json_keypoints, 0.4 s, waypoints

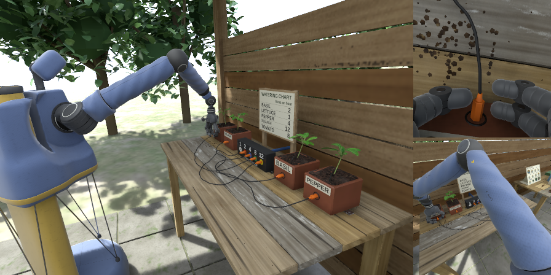R 822 -600 40, 0 0 -100, 61 80 0, 23, tips 0 -24 159, 15 21 160, -15 22 160. Base. Camera -628 -1304 524, 85 44 -29, 44 -89 -7
{"arm": {"points": [821.4, -599.7, 159.6, 809.1, -616.8, 39.5, 834.9, -582.9, 39.6], "thumb": [0.0, -23.6, 158.6], "index": [15.2, 21.2, 160.1], "middle": [-15.2, 21.9, 160.1]}, "base": [0.0, 0.0, 0.000]}

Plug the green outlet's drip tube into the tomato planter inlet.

{"arm": {"points": [810.8, -590.8, 188.0, 797.2, -609.4, 68.0, 825.4, -572.2, 68.1], "thumb": [0.0, -24.9, 158.8], "index": [15.2, 23.6, 160.1], "middle": [-15.2, 23.7, 160.1]}}
